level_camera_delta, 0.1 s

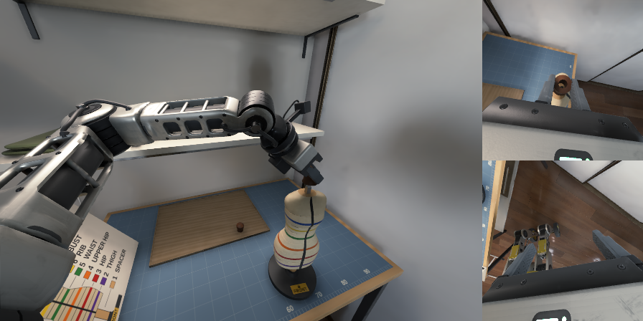R 414 244 -32, 0 100 0, 88 0 -47, 110. L 166 184 335, 67 70 24, 34 0 -94, 29. Base. Head 28 24. Camera 1305, 0 41 91, 100 0 0

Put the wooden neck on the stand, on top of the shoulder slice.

R500500500 L500514500500500500490 E500501
